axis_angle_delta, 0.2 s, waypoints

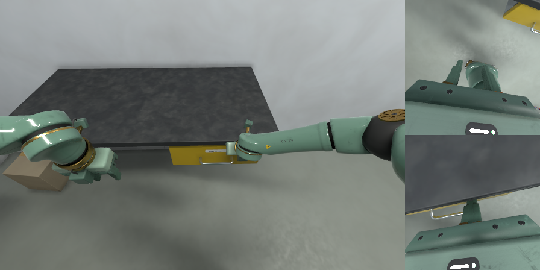R 570 -141 787, 55 1 -83, 2 -100 1, 0. L 369 262 939, 16 0 -99, 5 -100 1, 45. Base. Head 0 49. Camera 145 0 1365, 66 0 -75, 0 -100 0

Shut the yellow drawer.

right position: -2.7 -0.9 1.4; rotation: 0.00 1.00 0.00 4.0; gripper: 4.0
left position: 0.1 0.0 0.0
base: 0.0 0.0 0.0
head: 0.1 0.0
